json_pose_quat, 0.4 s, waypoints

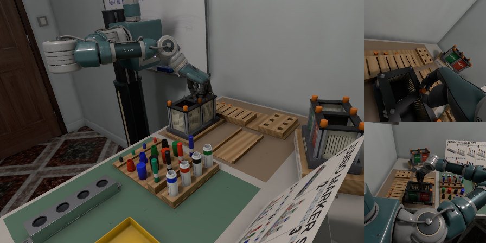R 501 -84 144, -1 2 -100, 82 58 1, 11, tips 15 34 125, 25 59 126, 6 60 125, -10 42 57, -22 42 52. Base. Camera 1055 -723 490, -64 62 -46, 72 69 -8
{"arm": {"position": [0.501, -0.084, 0.144], "rotation": [0.010, -0.459, -0.888, -0.008], "gripper": 0.011, "thumb": [0.015, 0.034, 0.125], "index": [0.025, 0.059, 0.126], "middle": [0.006, 0.060, 0.125], "ring": [-0.010, 0.042, 0.057], "little": [-0.022, 0.042, 0.052]}, "base": [0.000, 0.000, 0.000]}

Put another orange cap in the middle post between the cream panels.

{"arm": {"position": [0.501, -0.084, 0.164], "rotation": [0.009, -0.460, -0.888, -0.008], "gripper": 0.025, "thumb": [0.015, 0.026, 0.125], "index": [0.024, 0.067, 0.126], "middle": [0.006, 0.068, 0.125], "ring": [-0.010, 0.040, 0.060], "little": [-0.021, 0.040, 0.055]}, "base": [0.001, 0.000, 0.001]}
